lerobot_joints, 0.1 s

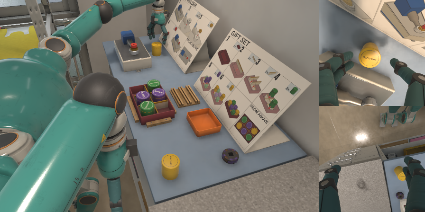R joints 119 108 -56 135 129 -104 -28, 292 -294 1071, 0 0 -100, 0 100 0, 126, tips 0 -75 146, 12 74 147, -12 74 147. L joints 95 89 -66 44 -84 96 -75, 504 646 953, -1 0 -100, 58 -81 0, 76, tips 0 47 145, 12 -46 146, -12 -46 147. Torso joints 405. Base. Camera 338 -568 1517, 11 75 -65, 99 -14 0
{"right_j1.pos": 119.3, "right_j2.pos": 107.7, "right_j3.pos": -56.0, "right_j4.pos": 135.0, "right_j5.pos": 129.4, "right_j6.pos": -103.6, "right_j7.pos": -28.0, "right_grip.pos": 100, "right_thumb_x.pos": 0.0, "right_thumb_y.pos": -74.9, "right_thumb_z.pos": 145.6, "right_index_x.pos": 11.5, "right_index_y.pos": 73.7, "right_index_z.pos": 146.7, "right_middle_x.pos": -11.5, "right_middle_y.pos": 73.6, "right_middle_z.pos": 146.7, "left_j1.pos": 94.6, "left_j2.pos": 88.6, "left_j3.pos": -66.4, "left_j4.pos": 44.2, "left_j5.pos": -83.8, "left_j6.pos": 96.3, "left_j7.pos": -75.3, "left_grip.pos": 60, "left_thumb_x.pos": 0.0, "left_thumb_y.pos": 46.9, "left_thumb_z.pos": 145.3, "left_index_x.pos": 11.5, "left_index_y.pos": -45.7, "left_index_z.pos": 146.4, "left_middle_x.pos": -11.5, "left_middle_y.pos": -46.1, "left_middle_z.pos": 146.5, "t1.pos": 405.3, "forward.pos": 0.0, "left.pos": 0.0, "turn_left.pos": 0.0}

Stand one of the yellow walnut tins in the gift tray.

{"right_j1.pos": 119.3, "right_j2.pos": 107.7, "right_j3.pos": -56.0, "right_j4.pos": 135.0, "right_j5.pos": 129.4, "right_j6.pos": -103.6, "right_j7.pos": -28.0, "right_grip.pos": 100, "right_thumb_x.pos": 0.0, "right_thumb_y.pos": -74.9, "right_thumb_z.pos": 145.6, "right_index_x.pos": 11.5, "right_index_y.pos": 73.6, "right_index_z.pos": 146.8, "right_middle_x.pos": -11.5, "right_middle_y.pos": 73.6, "right_middle_z.pos": 146.8, "left_j1.pos": 92.3, "left_j2.pos": 90.0, "left_j3.pos": -66.1, "left_j4.pos": 46.8, "left_j5.pos": -82.1, "left_j6.pos": 94.7, "left_j7.pos": -74.3, "left_grip.pos": 52, "left_thumb_x.pos": 0.0, "left_thumb_y.pos": 41.9, "left_thumb_z.pos": 145.3, "left_index_x.pos": 11.5, "left_index_y.pos": -41.2, "left_index_z.pos": 146.4, "left_middle_x.pos": -11.5, "left_middle_y.pos": -41.6, "left_middle_z.pos": 146.5, "t1.pos": 405.3, "forward.pos": 0.0, "left.pos": -0.2, "turn_left.pos": 0.0}
